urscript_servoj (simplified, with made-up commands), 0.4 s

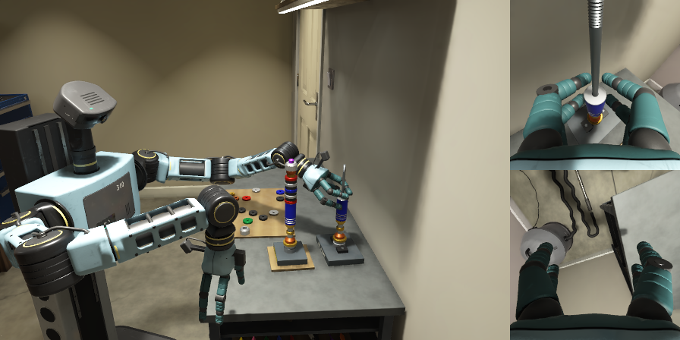R joints 108 36 -95 82 -77 97 136, 529 -173 108, 0 0 -100, 0 100 0, 112, tips 19 -66 131, 19 66 131, -19 66 131, -19 -66 131. L joints 71 38 -47 77 -127 54 -77, 744 234 184, 86 -23 -45, -27 -96 -1, 12, tips 19 16 129, 19 -12 128, -19 -21 131, -19 22 131. Torso joints 489. Base. Camera 810 -774 658, -30 88 -36, 95 31 -2
right: servoj([1.8777, 0.6204, -1.6642, 1.4273, -1.3365, 1.6903, 2.3800])
right: rq_move(0)
right: set_thumb([0.019, -0.066, 0.131])
right: set_index([0.019, 0.066, 0.131])
right: set_middle([-0.019, 0.066, 0.131])
right: set_ring([-0.019, -0.066, 0.131])
left: servoj([1.2452, 0.6700, -0.8145, 1.3421, -2.2181, 0.9391, -1.3418])
left: rq_move(227)
left: set_thumb([0.019, 0.016, 0.129])
left: set_index([0.019, -0.012, 0.128])
left: set_middle([-0.019, -0.021, 0.131])
left: set_ring([-0.019, 0.022, 0.131])
set_torso([0.489])
set_base([0.000, 0.000, 0.0000])

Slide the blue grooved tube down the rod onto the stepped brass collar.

left: servoj([1.2447, 0.6678, -0.8160, 1.3401, -2.2199, 0.9377, -1.3413])
left: rq_move(167)
left: set_thumb([0.019, 0.028, 0.131])
left: set_index([0.019, -0.028, 0.131])
left: set_middle([-0.019, -0.028, 0.131])
left: set_ring([-0.019, 0.028, 0.131])
